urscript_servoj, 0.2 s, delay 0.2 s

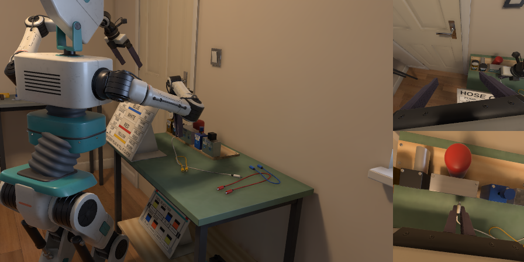R joints 65 35 -59 87 -119 103 -104, 541 -233 62, 10 -8 -99, -55 -84 1, 11. L joints 131 29 -103 91 -81 70 -134, 574 75 381, 58 -18 -80, -30 -95 0, 128. Torso joints 293. Base. Camera -953 -974 551, 88 38 -27, 41 -91 5
servoj([1.1332, 0.6115, -1.0348, 1.5265, -2.0728, 1.7937, -1.8173]) # right
rq_move(234) # right
servoj([2.2829, 0.4978, -1.7943, 1.5904, -1.4096, 1.2268, -2.3333]) # left
rq_move(0) # left
set_torso([0.293])
set_base([0.000, 0.000, 0.0000])

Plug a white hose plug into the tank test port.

servoj([1.1245, 0.5811, -1.0475, 1.4929, -2.0967, 1.7619, -1.8126]) # right
rq_move(255) # right
servoj([2.2825, 0.4988, -1.7937, 1.5905, -1.4091, 1.2263, -2.3342]) # left
set_base([0.000, 0.000, 0.0002])
